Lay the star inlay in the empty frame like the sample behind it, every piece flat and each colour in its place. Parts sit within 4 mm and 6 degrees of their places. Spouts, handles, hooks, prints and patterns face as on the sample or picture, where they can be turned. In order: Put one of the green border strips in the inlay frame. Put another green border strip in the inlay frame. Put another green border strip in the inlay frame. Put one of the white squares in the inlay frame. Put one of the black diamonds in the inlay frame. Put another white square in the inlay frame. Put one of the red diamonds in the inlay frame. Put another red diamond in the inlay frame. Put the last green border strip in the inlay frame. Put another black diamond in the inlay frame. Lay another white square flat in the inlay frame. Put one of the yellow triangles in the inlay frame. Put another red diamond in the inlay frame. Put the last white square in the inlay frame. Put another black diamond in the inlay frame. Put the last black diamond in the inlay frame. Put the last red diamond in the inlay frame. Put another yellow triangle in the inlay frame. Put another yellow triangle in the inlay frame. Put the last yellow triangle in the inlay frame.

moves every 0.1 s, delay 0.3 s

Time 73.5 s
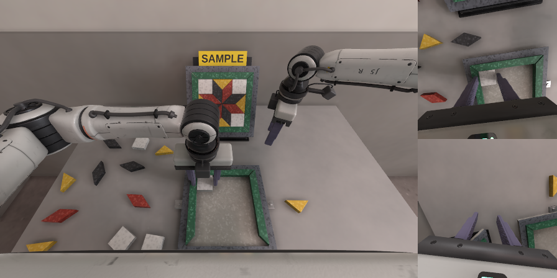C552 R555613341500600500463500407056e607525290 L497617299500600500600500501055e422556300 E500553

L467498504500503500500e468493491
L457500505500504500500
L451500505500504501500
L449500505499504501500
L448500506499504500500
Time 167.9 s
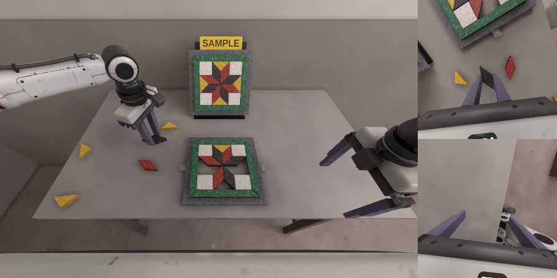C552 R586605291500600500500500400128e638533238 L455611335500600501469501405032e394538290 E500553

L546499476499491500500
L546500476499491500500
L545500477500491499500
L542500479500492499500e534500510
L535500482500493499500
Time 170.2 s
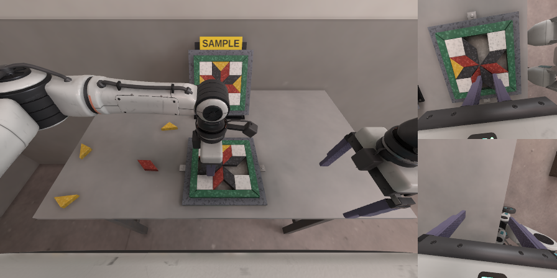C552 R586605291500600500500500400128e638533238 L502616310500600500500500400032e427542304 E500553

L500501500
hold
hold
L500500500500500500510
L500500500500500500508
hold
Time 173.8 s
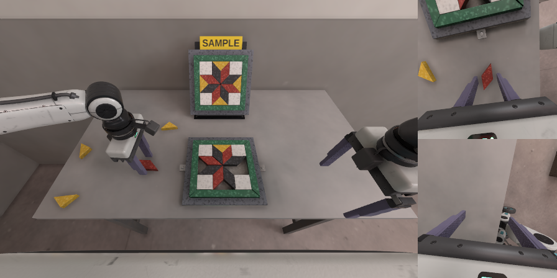C552 R586605291500600500500500400128e638533238 L447621316500600500496500400055e383541279 E500553

L500500500500500500460
L500500500500500500460
L500500500500500500460
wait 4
L500500500500500500460
hold
hold
L500496501
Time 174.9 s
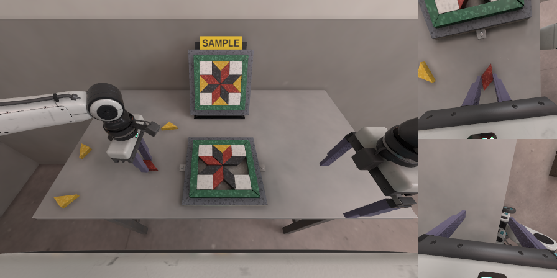C552 R586605291500600500500500400128e638533238 L448621316500600500496500400033e383542279 E500553

L500490501
L505484499e502491503
L515482498e507489509
L528484498
R500500500 L539487497500499500500
L546491496
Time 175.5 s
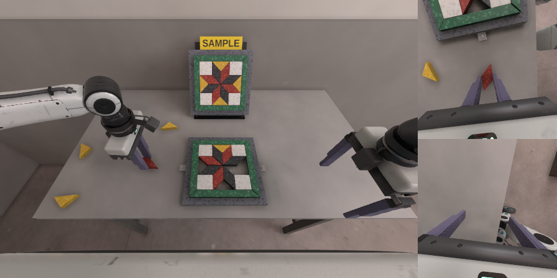C552 R586605291500600500500500400128e638533238 L449616316500600500496500400032e383540280 E500553

L550496496
L552499496500499500500
L552500495
L552500495500499499500e546499520
L552500496
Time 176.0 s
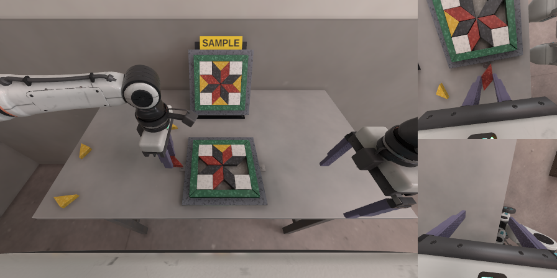C552 R585605291500600500500500400128e638533238 L473611314500600500497500400032e398538293 E500553

L552500496500499499500
L552500495
L550500496
L547500496501499499500
L539500497
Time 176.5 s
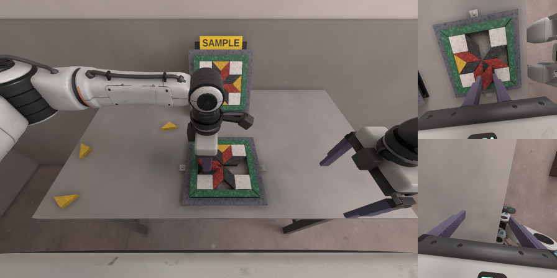C552 R585605291500600500500500400128e638533238 L502611312500600499499499400032e425539303 E500553

L529502498
L518503499
L507503500
hold
hold
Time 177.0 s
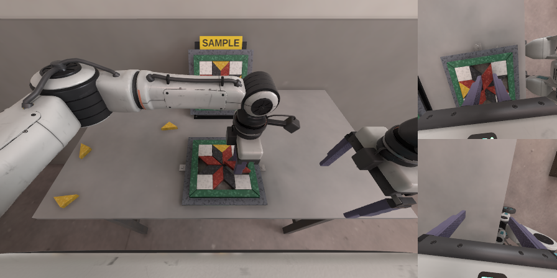C552 R585605291500600500500500400128e638533238 L523612310500600500500500400032e447541305 E500553

hold
hold
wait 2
L496502500500499500500
L493504500e495497501
L495505500e495499500
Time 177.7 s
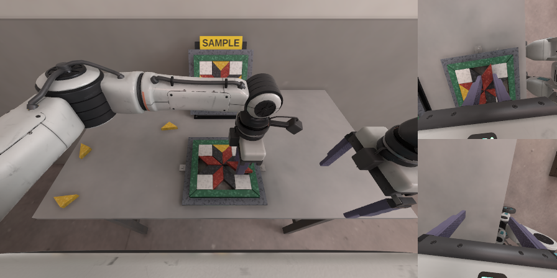C552 R585605291500600500500500400128e638533238 L524612310500600500500500400032e449541304 E500553

L498504500
L500506500
L500507501
L500505500
L500504499
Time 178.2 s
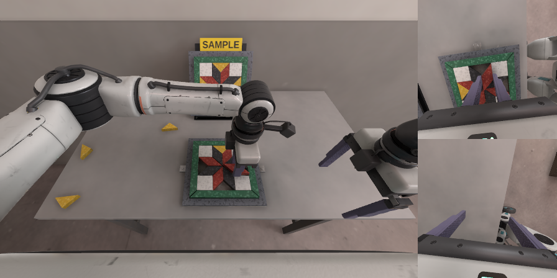C552 R585606291500600500500500400128e638533238 L522616310500600500501500400032e447543305 E500553

L500503499
hold
hold
hold
L500500500500500500510
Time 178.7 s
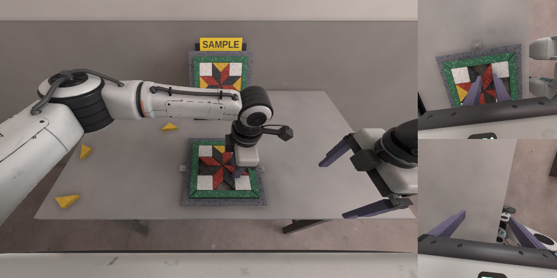C552 R585606291500600500500500400128e638533238 L522619310500600500501500400032e447544304 E500553

L500500500500500500508
hold
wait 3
L500496500
L500489500
L496488504500500500515
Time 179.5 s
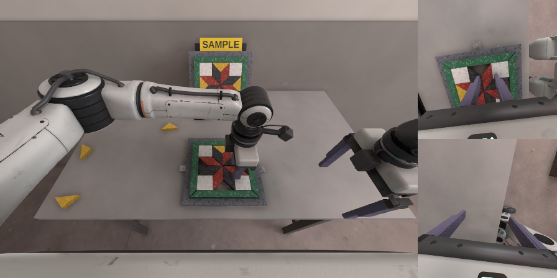C552 R585606291500600500500500400128e638533238 L522619310500600500501500400040e447544304 E500553

L488493510500499501500
L478497519
L468499527500498500500
L462500532
L459501534500498500500
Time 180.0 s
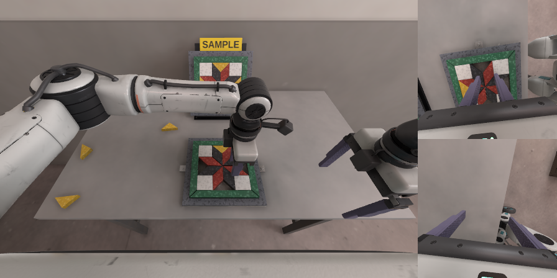C552 R585606291500600500500500400128e638533238 L519615312500600500502500400040e445542305 E500553

L458500535500497500500
L458500535500497500500e472494496
L458500535500498500500
L458500536500498501500
L458500536500497501500
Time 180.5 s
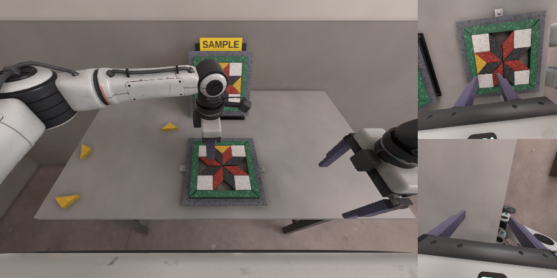C552 R585606291500600500500500400128e638533238 L499614329500600500506500400055e428542304 E500553

L458500535501497500500
L459501534501498500500
L462501532500498501500
L468501527500498501500
L477503520
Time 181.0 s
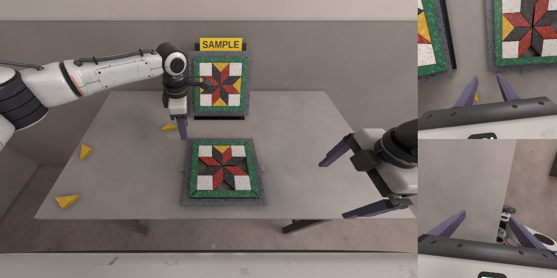C552 R585606291500600500500500400128e638533238 L475614349500600500510500401055e417541301 E500553

L486504512501499500500
L495503505
L499501501
hold
hold
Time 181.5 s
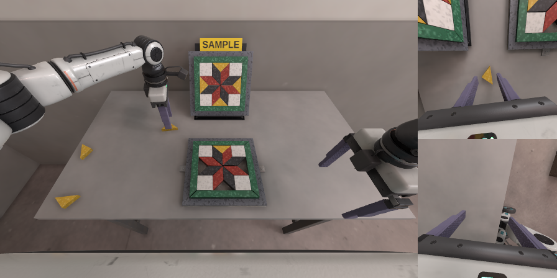C552 R585606291500600500500500400128e638533238 L460616361500600499513499401055e416542301 E500553

hold
L500505500
L500510500
L500513500
L500512500500499500500e501501500
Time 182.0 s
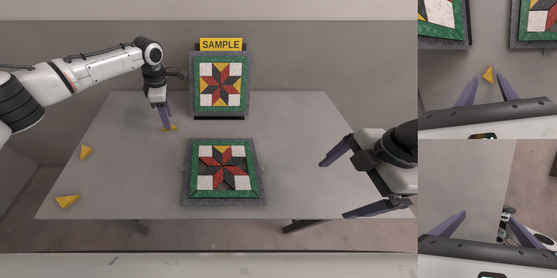C552 R585606291500600500500500400128e638533238 L460616362500600500513500401055e416542301 E500553

L500509500e501501500
L500505501
hold
hold
hold
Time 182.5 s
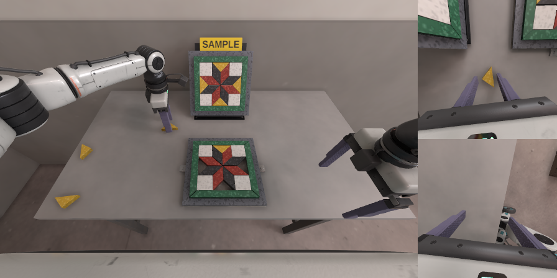C552 R585606291500600500500500400128e638533238 L460622362500600500514500401055e417544301 E500553

L500500499500500500460
L500500500500500500460
L500500500500500500460
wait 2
L500500500500500500464
hold
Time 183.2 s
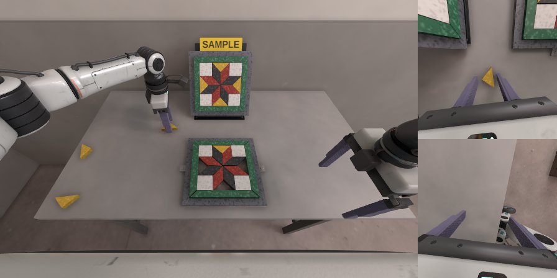C552 R585606291500600500500500400128e638533238 L460622362500600500514500401055e417544301 E500553

hold
L500496500
L500490500
L503484496
L509482489500501500500
L516484480
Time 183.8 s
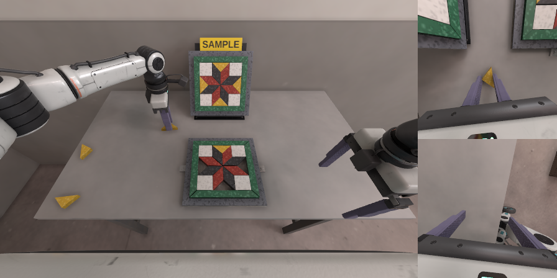C552 R585606291500600500500500400128e638533238 L460621362500600500514500401032e417544301 E500553

L523487472500502500500
L529491466499502500500e497494499
L531496463499502500500e500496500
L532499462499502500500e505499502
L532500462499502500500e506500502
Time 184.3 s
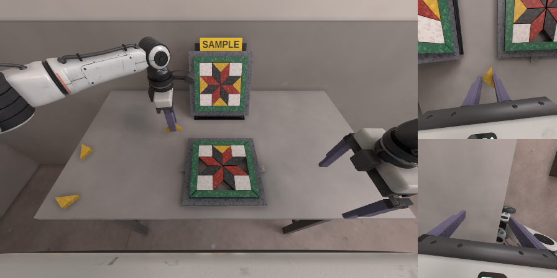C552 R585606291500600500500500400128e638533238 L468613352500600501512501401032e413540300 E500553

L532500462499503500500
L532500462
L532500462499502499500
L532500462500503499500
L532500462500503500500
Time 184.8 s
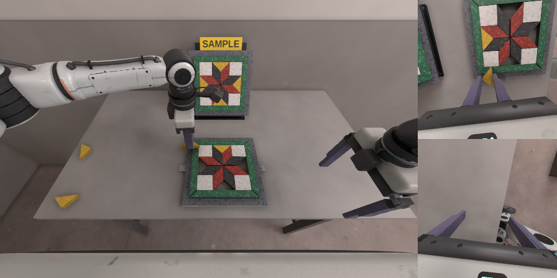C552 R585606291500600500500500400128e638533238 L486612331499600500507500400032e416539301 E500553

L532500462499502500500
L530500463499502500500
L528500466500502500500e526500503
L524501472500502500500e523500502
L518503479e518501501
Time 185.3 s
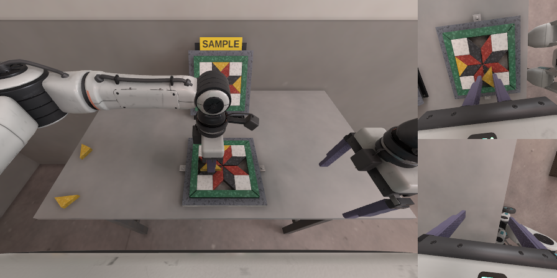C552 R585606291500600500500500400128e638533238 L504612310500600500503500400032e427541304 E500553

L511504487
L504503495
hold
hold
L500500500
